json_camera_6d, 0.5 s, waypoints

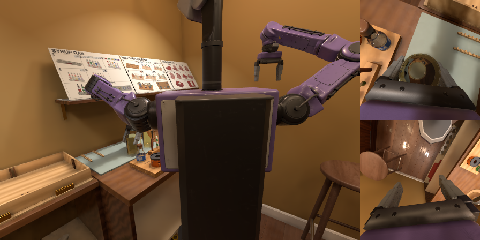R 437 -207 801, 4 97 23, -100 2 8, 94. L -299 131 959, -22 93 -29, -88 -7 46, 78. Base. Camera 428, -4 -97 -23
{"right": {"position": [0.437, -0.207, 0.801], "rotation": [-0.073, 0.234, -0.969, -0.996, 0.025, 0.080], "gripper": 0.094}, "left": {"position": [-0.299, 0.131, 0.959], "rotation": [-0.411, -0.355, -0.839, -0.885, -0.067, 0.462], "gripper": 0.078}, "base": [0.000, 0.000, 0.000]}

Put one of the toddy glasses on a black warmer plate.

{"right": {"position": [0.438, -0.207, 0.802], "rotation": [-0.073, 0.234, -0.969, -0.996, 0.024, 0.080], "gripper": 0.094}, "left": {"position": [-0.295, 0.106, 0.953], "rotation": [-0.411, -0.354, -0.840, -0.885, -0.067, 0.462], "gripper": 0.063}, "base": [0.000, 0.000, 0.000]}
